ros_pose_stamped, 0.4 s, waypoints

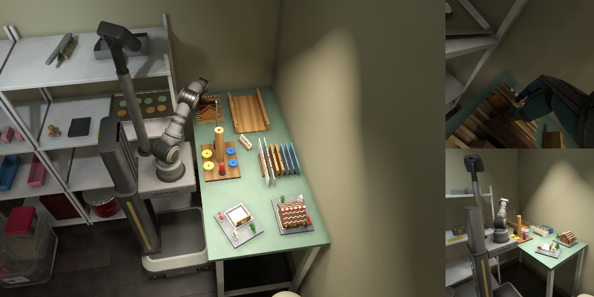R 276 533 930, 0 1 -100, 3 100 1, 6, tips 13 26 105, 13 53 106, 5 36 62. Base. Camera 176 -985 2243, 10 64 -77, 99 -17 -1
pose: {position: {x: 0.2757, y: 0.5332, z: 0.9296}, orientation: {x: 0.013, y: 1.000, z: 0.003, w: 0.002}}
gripper: {position: 0.0061}
thumb: {thumb_x: 0.0128, thumb_y: 0.0259, thumb_z: 0.1045}
index: {index_x: 0.0127, index_y: 0.0528, index_z: 0.1056}
middle: {middle_x: 0.0054, middle_y: 0.0364, middle_z: 0.0619}
base: {forward: 0.0000, left: 0.0000, turn_left: 0.000}

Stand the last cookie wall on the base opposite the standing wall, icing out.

pose: {position: {x: 0.2749, y: 0.5326, z: 0.9167}, orientation: {x: 0.013, y: 1.000, z: -0.003, w: 0.001}}
thumb: {thumb_x: 0.0129, thumb_y: 0.0274, thumb_z: 0.1045}
index: {index_x: 0.0131, index_y: 0.0507, index_z: 0.1056}
middle: {middle_x: 0.0053, middle_y: 0.0364, middle_z: 0.0615}
base: {forward: 0.0001, left: 0.0000, turn_left: 0.000}
